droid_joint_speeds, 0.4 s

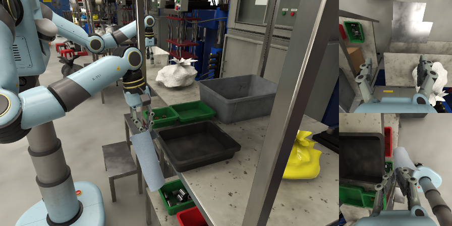R joints 1 55 118 48 -101 -73, 387 -449 128, 17 -12 -98, -98 -8 -16, 3. L joints 53 0 62 0 -115 0, 615 241 166, 0 0 -100, 0 100 0, 104. Torso joints 551. Camera 226 -1023 497, 34 82 -46, 93 -38 1

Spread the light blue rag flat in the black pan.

[-0.60, 0.06, 0.56, -1.07, 0.40, 0.04, 1.00, 0.00, 0.00, 0.00, 0.00, 0.00, 0.00, 0.00, 0.000]
